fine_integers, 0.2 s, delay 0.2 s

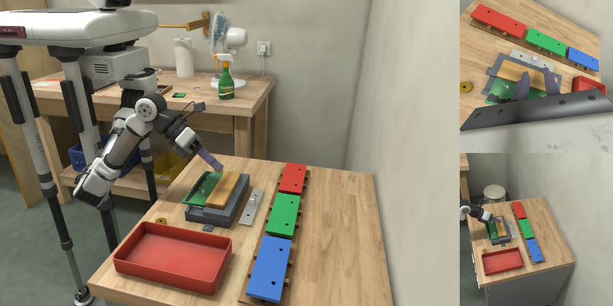R 648 -285 113, 77 2 -64, 40 -80 45, 28. Base. Camera 923 -956 522, -30 84 -46, 94 33 -2
64806,-28499,11344,25028,8416,11816,2835,0,0,0

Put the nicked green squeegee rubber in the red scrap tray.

58391,-28642,10822,18591,12744,12006,2835,6,-1,1
